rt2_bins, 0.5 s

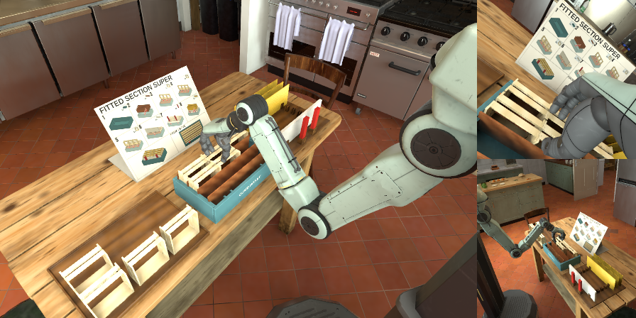R 575 253 160, 1 0 -100, 86 52 1, 45, tips 19 24 149, 31 88 150, 8 88 150, -13 49 78. Base. Camera -170 447 871, 68 -25 -69, -32 -95 2

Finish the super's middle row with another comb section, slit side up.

0 81 208 130 130 128 128 156 128 128 128 128 128 128 128 128 128 128 128 128 128 128 128
